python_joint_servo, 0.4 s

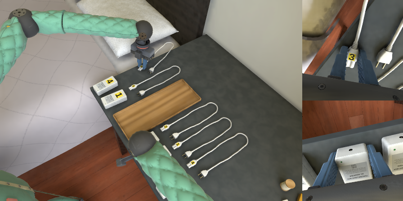R joints 101 48 -106 135 -95 79 -86, 550 -137 17, 8 -1 -100, 12 99 0, 50. L joints 94 44 -98 87 97 -87 -121, 864 279 16, -8 -2 -100, 29 -96 0, 19. Torso joints 467. Camera 375 -360 859, 37 43 -82, 76 -65 0
right.servo_j([1.764, 0.843, -1.848, 2.357, -1.664, 1.386, -1.509])
right.gripper.move(0.050)
left.servo_j([1.637, 0.774, -1.717, 1.527, 1.690, -1.512, -2.110])
left.gripper.move(0.019)
torso.move(0.467)

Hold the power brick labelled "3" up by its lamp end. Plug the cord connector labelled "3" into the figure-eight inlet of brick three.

right.servo_j([1.764, 0.843, -1.849, 2.357, -1.665, 1.387, -1.509])
right.gripper.move(0.040)
left.servo_j([1.638, 0.775, -1.716, 1.529, 1.690, -1.513, -2.109])
left.gripper.move(0.000)
